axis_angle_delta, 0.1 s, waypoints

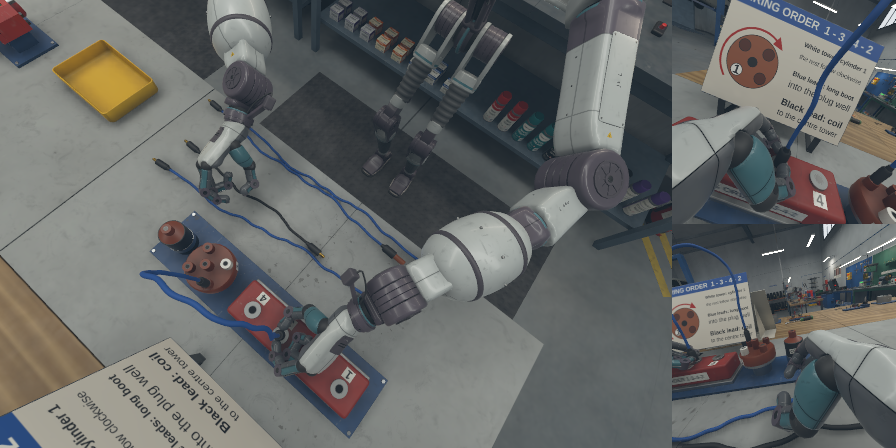R 887 -93 64, 36 63 -69, 93 -30 21, 13, tips 24 34 133, 26 81 136, 9 55 92. L 1040 186 77, 33 -72 -61, -91 -42 0, 6, tips 25 -40 133, 26 -79 135, 9 -56 79. Base. Camera 994 231 719, -31 -16 -94, -64 77 8

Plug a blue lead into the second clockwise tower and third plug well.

right position: 0.5 -2.1 -0.1; rotation: -0.81 -0.58 -0.12 8.7; gripper: 1.3; thumb: 0.0 0.0 0.0; index: 0.0 0.0 0.0; middle: 0.0 0.1 -0.1
left position: -0.1 0.3 0.2; rotation: 0.53 0.33 0.78 0.3; gripper: 1.0; thumb: 0.0 0.3 0.0; index: -0.1 -0.3 0.0; middle: 0.0 0.0 0.0
base: 0.0 0.1 0.0
